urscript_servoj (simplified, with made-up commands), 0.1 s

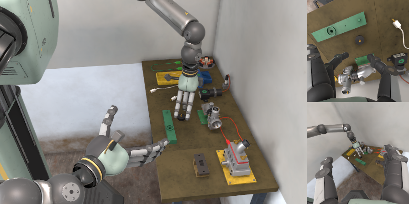R joints -39 40 48 131 -57 34 157, 384 -281 1081, 54 83 -14, 76 -55 -35, 126, tips 0 -75 145, 23 74 147, 0 74 147, -23 74 147. L joints 80 23 -103 75 -71 -4 34, 572 144 805, -1 -1 -100, 32 95 -1, 46, tips 0 33 145, 23 -99 132, 0 -31 147, -23 -103 129. Torso joints 762. Camera 419 -775 1575, 1 77 -64, 100 -2 -1
right: servoj([-0.6821, 0.6992, 0.8374, 2.2793, -1.0020, 0.5925, 2.7471])
right: rq_move(0)
right: set_thumb([0.000, -0.075, 0.145])
right: set_index([0.023, 0.074, 0.147])
right: set_middle([0.000, 0.074, 0.147])
right: set_ring([-0.023, 0.074, 0.147])
left: servoj([1.3911, 0.4068, -1.8020, 1.3116, -1.2342, -0.0765, 0.5873])
left: rq_move(162)
left: set_thumb([0.000, 0.033, 0.145])
left: set_index([0.023, -0.099, 0.132])
left: set_middle([0.000, -0.031, 0.147])
left: set_ring([-0.023, -0.103, 0.129])
set_torso([0.762])

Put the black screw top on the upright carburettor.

right: servoj([-0.6819, 0.6995, 0.8372, 2.2784, -1.0019, 0.5926, 2.7467])
left: servoj([1.3039, 0.4402, -1.7471, 1.3168, -1.2203, -0.1525, 0.8875])
left: rq_move(163)
left: set_index([0.023, -0.103, 0.129])
